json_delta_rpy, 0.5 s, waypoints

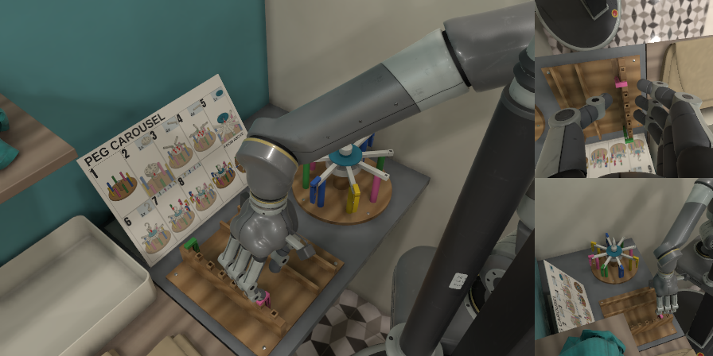R 23 430 162, -12 7 -99, -80 59 14, 38, tips 0 -32 176, 30 30 178, 0 30 178, -30 30 178. Base. Camera -388 292 847, 68 20 -71, 24 -97 -4

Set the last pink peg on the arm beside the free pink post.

{"arm": {"position": {"x": -3.5, "y": 2.3, "z": -64.4}, "rotation": {"roll": 1.7, "pitch": 0.9, "yaw": 9.8}, "thumb": {"thumb_x": 0.0, "thumb_y": -0.1, "thumb_z": -0.1}, "index": {"index_x": 0.0, "index_y": 0.0, "index_z": 0.1}, "middle": {"middle_x": 0.0, "middle_y": 0.4, "middle_z": 0.1}, "ring": {"ring_x": 0.0, "ring_y": 0.3, "ring_z": 0.1}}}
